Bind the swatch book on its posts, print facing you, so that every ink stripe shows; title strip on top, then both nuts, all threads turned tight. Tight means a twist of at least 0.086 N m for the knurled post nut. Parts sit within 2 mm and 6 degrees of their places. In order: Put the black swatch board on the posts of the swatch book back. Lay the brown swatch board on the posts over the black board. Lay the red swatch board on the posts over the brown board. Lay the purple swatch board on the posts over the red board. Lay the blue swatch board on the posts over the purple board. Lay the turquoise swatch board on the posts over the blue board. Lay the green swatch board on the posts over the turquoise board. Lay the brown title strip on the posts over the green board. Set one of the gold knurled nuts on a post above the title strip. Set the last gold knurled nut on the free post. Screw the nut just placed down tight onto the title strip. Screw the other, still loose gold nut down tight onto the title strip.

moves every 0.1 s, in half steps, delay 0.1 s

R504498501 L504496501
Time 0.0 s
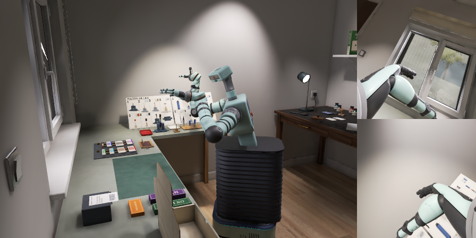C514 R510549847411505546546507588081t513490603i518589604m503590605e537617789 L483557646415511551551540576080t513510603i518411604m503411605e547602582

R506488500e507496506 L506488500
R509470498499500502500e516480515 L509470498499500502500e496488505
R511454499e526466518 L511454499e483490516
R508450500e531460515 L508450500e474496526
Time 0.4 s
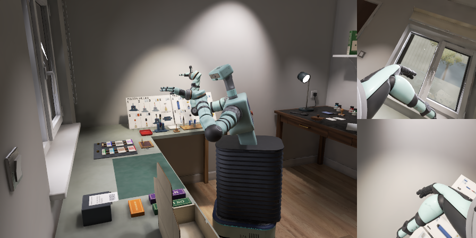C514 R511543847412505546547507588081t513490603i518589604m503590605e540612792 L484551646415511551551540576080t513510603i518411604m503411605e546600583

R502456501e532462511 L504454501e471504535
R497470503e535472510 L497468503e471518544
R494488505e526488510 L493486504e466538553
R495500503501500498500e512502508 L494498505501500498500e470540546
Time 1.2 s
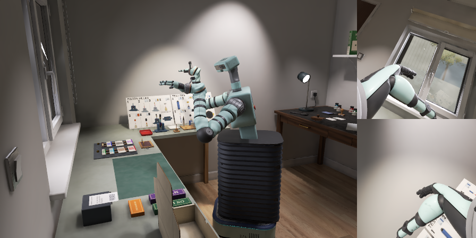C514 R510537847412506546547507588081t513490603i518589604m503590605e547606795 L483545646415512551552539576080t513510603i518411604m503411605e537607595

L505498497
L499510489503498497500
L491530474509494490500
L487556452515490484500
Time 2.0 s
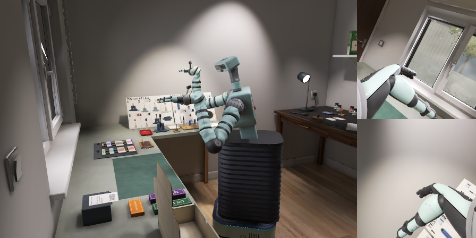C514 R510537847412505546547507588081t513490603i518589604m503590605e547606795 L480569626412522541545514588080t513510603i518411604m503411605e549622595

L561676339529450456500
L604682326526442453500e660564521
L651674323522436452500e678540526
L694654331516432451500e679516535
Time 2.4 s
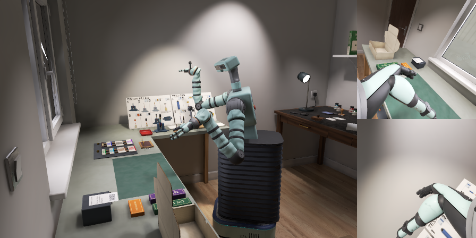C514 R510537847412505546547507588081t513490603i518589604m503590605e547606795 L502613584413549510501482598080t513510603i518411604m503410605e591642601

L729624348510428451500e674494546
L750588370505428454500e658474550
L752550400500434458500e643460554
L735518428496442463500e619454555
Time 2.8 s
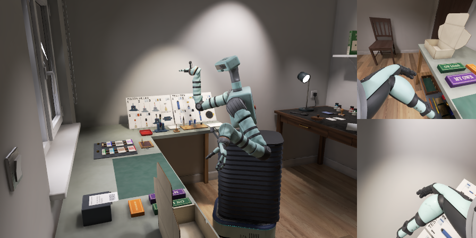C514 R510537847412505546547507588081t513490603i518589604m503590605e547606795 L549634556434572477452484586080t513510603i518411604m503410605e621640609

L705494453494450469500e592452549
L664482472495460476500e566460540
L614480487495472482500e540472528
L562486495497484489500e519484514
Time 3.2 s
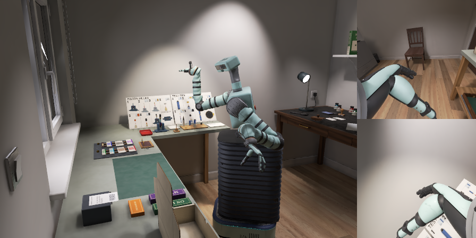C514 R510537847412505546547507588081t513490603i518589604m503590605e547606795 L590633546461581457425499566080t513510603i518411604m503410605e643629620

Le506494502
L505498497
hold
L502498501
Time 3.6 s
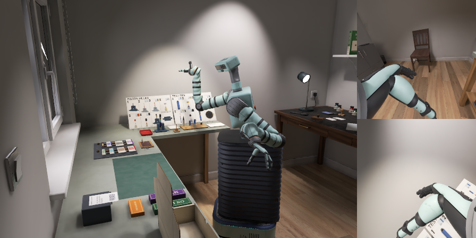C514 R510537847412505546547507588081t513490603i518589604m503590605e547606795 L595632546466582454422502563080t513510603i518411604m503410605e646627622

hold
hold
L502496501
hold
hold
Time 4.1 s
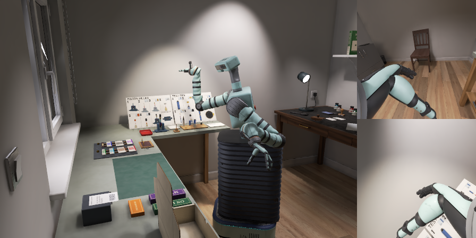C514 R510537847412505546547507588081t513490603i518589604m503590605e547606795 L595632546466582454422502562080t513510603i518411604m503410605e646627622

hold
B502502501
B506508504
L501500498 B512515509
B518522513
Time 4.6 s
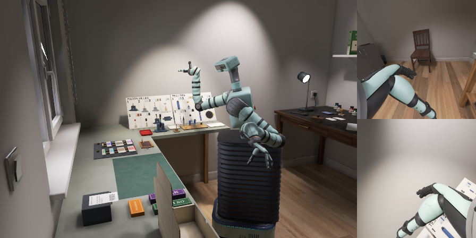C514 R508537846411505546546507589081t513490603i518589604m503590605e545606793 L595631545466582454421502562080t513510603i518411604m503410605e645627621

B523529516
B527535519
B531540522
B534545524
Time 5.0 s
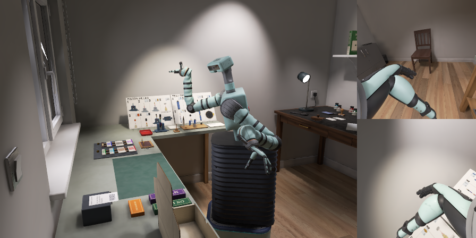C514 R482537824408505540540507591081t513490603i518589604m503590605e522606774 L588631530469582452418502557080t513510603i518411604m503410605e633627609

B537549526
L501500496 B539551528
B540553529
B541554530
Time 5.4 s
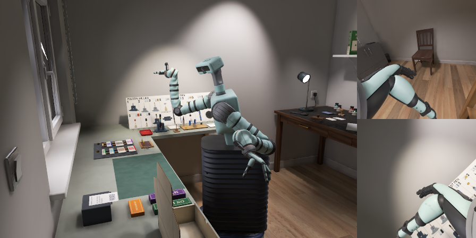C514 R454537798406506533533507594081t513490603i518589604m503590605e501606755 L582632512473582450414502550080t513510603i518411604m503410605e623627597

B541554530
B540553528
B538550527
B535546525
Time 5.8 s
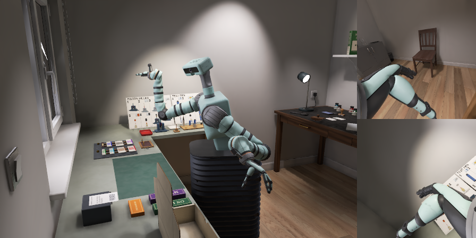C514 R420537758403506523524506597081t513490603i518589604m503590605e468606717 L576632487478582448409502541080t513510603i518411604m503410605e607627574

B532542523
B528537520
B524531517
B519525514
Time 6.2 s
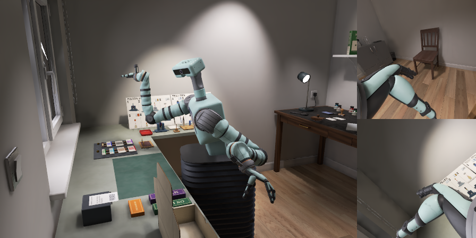C514 R400537732402505517518506598081t513490603i518589604m503590605e451606694 L574632471481582446407502536080t513510603i518411604m503410605e599627560

B514518510
B509511506
hold
hold
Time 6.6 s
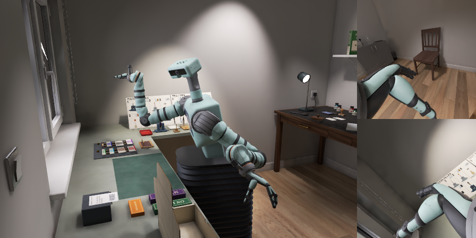C514 R394537723401505515516506599081t513490603i518589604m503590605e446606686 L573632466483582446406502534080t513510603i518411604m503410605e596627555

hold
hold
hold
hold
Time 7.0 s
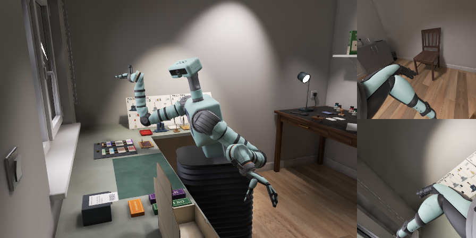C514 R395537724401505515515507599081t513490603i518589604m503590605e446606686 L573632466483582446406502534080t513510603i518411604m503410605e596627555

Ri499500500m500493500
Ri497500500m500474495
Ri496500500m501455478
Ri496500500m502456461
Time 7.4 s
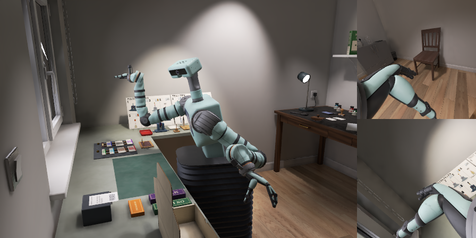C514 R395537724401505515515507599078t513490603i516589604m504572603e446606686 L573632466483582446406502534080t513510603i518411604m503410605e596627555

Rm501474463 L502498501
Rm500492482
Rm501498493
Rm500500497
